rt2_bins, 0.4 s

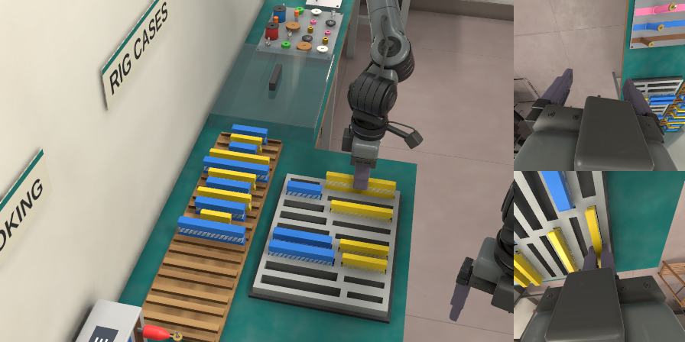R 74 -110 56, 0 0 -100, -96 -27 0, 11. L 448 209 228, 0 0 -100, 0 -100 0, 94. Base. Camera 1081 187 953, -67 -36 -65, -48 88 1

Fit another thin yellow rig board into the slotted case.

0 128 128 117 128 128 128 183 128 128 128 128 128 128 0 128 128 128
